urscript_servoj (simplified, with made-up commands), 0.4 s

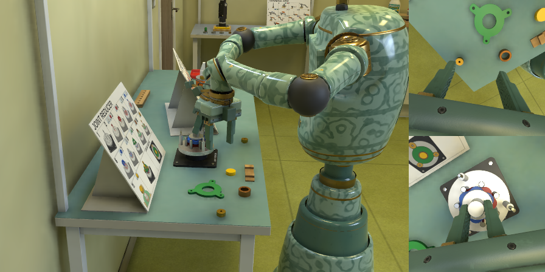R joints 87 4 -101 83 -143 95 -111, 499 25 935, 30 -7 -95, -21 -98 0, 23. L joints 83 70 -81 120 120 -109 39, 398 322 1014, 1 0 -100, -71 -70 0, 65. Torso joints 369. Base. Camera 307 1572 1538, 10 -92 -37, -99 -11 2
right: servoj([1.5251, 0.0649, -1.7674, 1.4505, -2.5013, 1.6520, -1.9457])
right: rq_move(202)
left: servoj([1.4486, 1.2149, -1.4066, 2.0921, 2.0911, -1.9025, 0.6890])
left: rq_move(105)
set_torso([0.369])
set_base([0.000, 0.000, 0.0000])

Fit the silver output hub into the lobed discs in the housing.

right: servoj([1.5226, 0.0628, -1.7693, 1.4505, -2.5039, 1.6499, -1.9423])
right: rq_move(255)
